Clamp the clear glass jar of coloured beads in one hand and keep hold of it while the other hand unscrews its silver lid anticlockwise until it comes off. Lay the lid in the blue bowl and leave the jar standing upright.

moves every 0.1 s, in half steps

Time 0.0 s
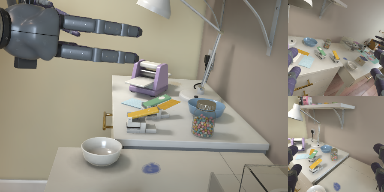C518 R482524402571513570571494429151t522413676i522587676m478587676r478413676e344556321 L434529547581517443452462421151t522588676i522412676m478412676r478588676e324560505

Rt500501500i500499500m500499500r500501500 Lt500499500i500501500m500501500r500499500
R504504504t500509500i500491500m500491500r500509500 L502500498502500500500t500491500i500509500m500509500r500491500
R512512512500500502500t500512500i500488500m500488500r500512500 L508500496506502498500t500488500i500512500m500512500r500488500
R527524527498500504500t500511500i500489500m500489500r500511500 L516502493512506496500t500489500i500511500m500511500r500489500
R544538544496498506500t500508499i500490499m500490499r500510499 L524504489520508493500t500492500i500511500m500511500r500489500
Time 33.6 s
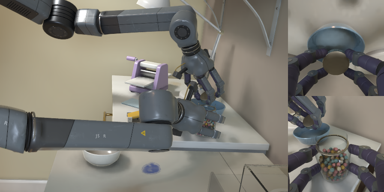C518 R556589475563537569574500433054t522458675i522532675m478534676r478459677e421555380 L565579516546586525451501587033t522526675i522474675m478475675r478526675e434528535

L504510502i504528489m504525490r504474490
L506520502i504528489m504525490r504474490
L508532502i504528489m504525490r504474490e506494496
L510536502i504528489m504525491r504474491e508488498
L508528504t499479492i504529488m504527490r504472490
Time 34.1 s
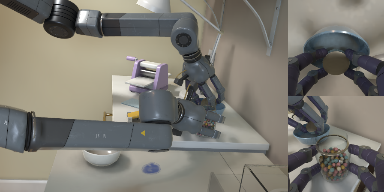C518 R556589475563537569574500433054t522458675i522532675m478534676r478459677e421555380 L567586517545586525451501587033t522526675i522474675m478475675r478526675e435527534

L506520504t499480492i504527489m504525490r504474490
L504514502i504528489m504525490r504474490
L502508500i504528489m504525490r504474490
Li504528489m504525490r504474490
Li504528489m504525490r504474490
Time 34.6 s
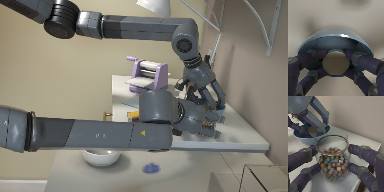C518 R556589475563537569574500433054t522458675i522532675m478534676r478459677e421555380 L567589518546586525451501587033t522526675i522474675m478475675r478526675e436528533

Li504528489m504525490r504474490
L500500500i504528489m504525490r504474490
Li504528489m504525490r504474490
Li504528489m504525490r504474490
Li504528489m504525490r504474490
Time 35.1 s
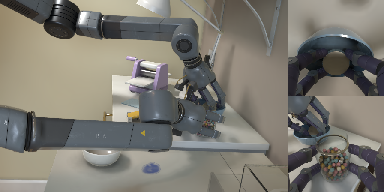C518 R556589475563537569574500433054t522458675i522532675m478534676r478459677e421555380 L567589517546586525451501587033t522526675i522474675m478475675r478526675e436528533

Li504528489m504525490r504474490
Li504528489m504525490r504474490
Li504528489m504525490r504474490
Li504528489m504525490r504474490
Li504528489m504525490r504474490
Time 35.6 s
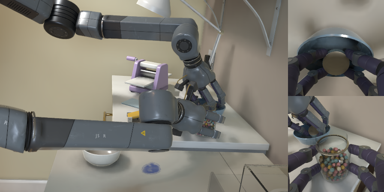C518 R556589475563537569574500433054t522458675i522532675m478534676r478459677e421555380 L567589517546586525451501587033t522526675i522474675m478475675r478526675e436528533

Li504528489m504525490r504474490
Li504528489m504525490r504474490
Li504528489m504525490r504474490
Rt500523494i500460484m500458483r500548483 Lt499489496i502516495m502514496r502485496
Rt500513498i500479494m500477493r500531492 Lt500499500i500502500m500501500r500498500
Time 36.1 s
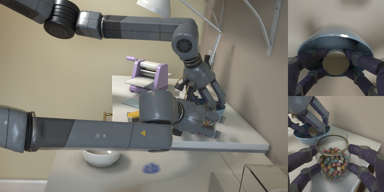C518 R556589475563537569574500433054t522458675i522532675m478534676r478459676e421555380 L567589518546586525451501587033t522526675i522474675m478475675r478526675e436528533

Rt500501500i500504499m500502499r500506498 Lt500501500i500499500m500499500r500501500
Rt500495501i500515500m500513500r500495499 Lt500502500i500498500m500498500r500502500
Rt500494501i500516500m500513500r500494499 L500500500t500503500i500497500m500497500r500503500
Ri500514500m500512500r500492500 Lt500503500i500497500r500503500
Rt500498500i500505500m500505500r500496500 Lt500504500i500496500m500498500
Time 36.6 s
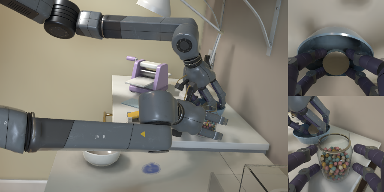C518 R556589474563537569574500433075t522453676i522547676m478547676r478454676e421555380 L568589517546586525451501587038t523529675i522472675m478471676r478530676e436528533

Rm500501500r500499500 Lm500498499r500502499
Ri500498500m500498500 Li500495500m500499500
Lt500503500i500494500
Lt499504500
Li500493500
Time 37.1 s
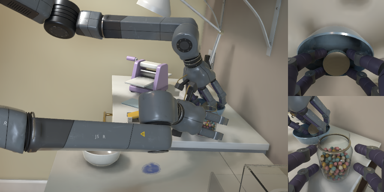C518 R556589474563537569574500433076t522453676i522548676m478547676r478452676e421555380 L567589518545586525451501587039t523530675i522472675m478469676r478531675e436528533

R498498498 L500498500i500493501r500500501
R496494496 L500492500i500492501
R490488490 L498480498
R485480483 L496466496t501502501
R477468475e479518469 L490452492t501499501i500501500m500499500r500501500
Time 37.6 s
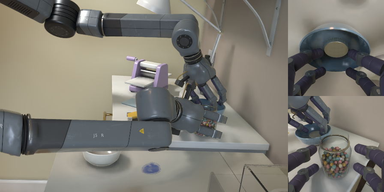C518 R554587472563537568574500432076t522453676i522548676m478547676r478452676e419557376 L567585517546586524451501587050t522534675i522464675m478469676r478531676e436527534

R471458467 L483440483i500503500
R465454463 L477436477t500499500m500498500r500501500
R463450461 L477438475r500501500
R467458465 L481450477
R479470475 L487466483
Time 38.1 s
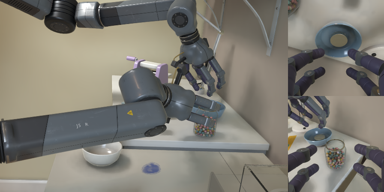C518 R545574463563537568574500432076t522453676i522548676m478547676r478452676e412561364 L561569511546585524451502587046t522533676i522467675m478467676r478532676e434524538

R488482488 L492482492
R496492496
hold
hold
hold
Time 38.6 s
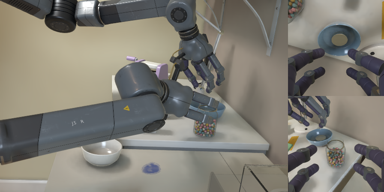C518 R543572461563537569574500433076t522453676i522548676m478547676r478452676e411562362 L561567510546586525451501587046t522533676i522467675m478467676r478532676e434523538

hold
hold
hold
hold
hold
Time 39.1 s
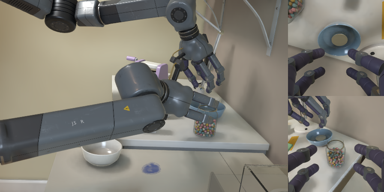C518 R543572461563537569574500433076t522453676i522548676m478547676r478452676e411562362 L561567510546586525451501587046t522533676i522467675m478467676r478532676e434523538

done
